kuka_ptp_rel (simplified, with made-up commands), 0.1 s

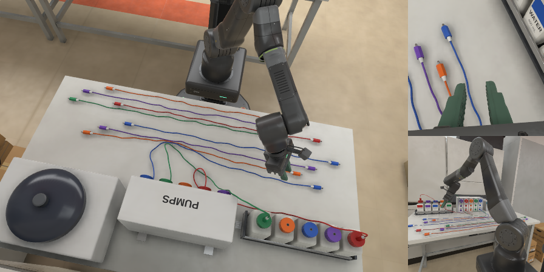R joints -29 36 71 25 54 -56, 591 309 115, 15 47 -87, 96 -29 1, 24. Torso joints 347. Base. Camera 967 61 972, -46 -4 -89, -20 98 6

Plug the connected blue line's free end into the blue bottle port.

PTP_REL {A1 -1.74, A2 2.22, A3 -2.17, A4 0.99, A5 0.83, A6 -2.46}
